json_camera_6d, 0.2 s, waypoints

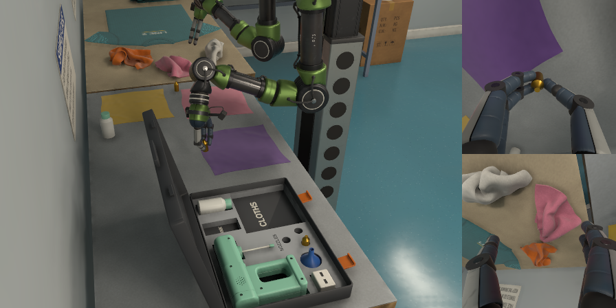R -155 -543 2064, -24 65 72, -15 71 -69, 126, tips 0 -75 146, 12 74 147, -12 74 147. L -85 -33 1477, 9 77 63, -28 62 -73, 10, tips 0 14 145, 12 -13 146, -12 -13 146. Base. Camera 884, 0 -83 -56
{"right": {"position": [-0.155, -0.543, 2.064], "rotation": [0.959, 0.273, 0.070, -0.152, 0.711, -0.687], "gripper": 0.126, "thumb": [0.000, -0.075, 0.146], "index": [0.012, 0.074, 0.147], "middle": [-0.012, 0.074, 0.147]}, "left": {"position": [-0.085, -0.033, 1.477], "rotation": [0.955, 0.110, -0.277, -0.283, 0.624, -0.729], "gripper": 0.010, "thumb": [0.000, 0.014, 0.145], "index": [0.012, -0.013, 0.146], "middle": [-0.012, -0.013, 0.146]}, "base": [0.000, 0.000, 0.000]}

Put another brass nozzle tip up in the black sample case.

{"right": {"position": [-0.155, -0.543, 2.064], "rotation": [0.959, 0.273, 0.070, -0.152, 0.711, -0.687], "gripper": 0.126, "thumb": [0.000, -0.075, 0.146], "index": [0.012, 0.074, 0.147], "middle": [-0.012, 0.074, 0.147]}, "left": {"position": [-0.057, -0.003, 1.424], "rotation": [0.991, -0.003, -0.135, -0.103, 0.625, -0.774], "gripper": 0.000, "thumb": [0.000, 0.006, 0.141], "index": [0.012, -0.007, 0.143], "middle": [-0.012, -0.005, 0.143]}, "base": [0.000, 0.000, 0.000]}
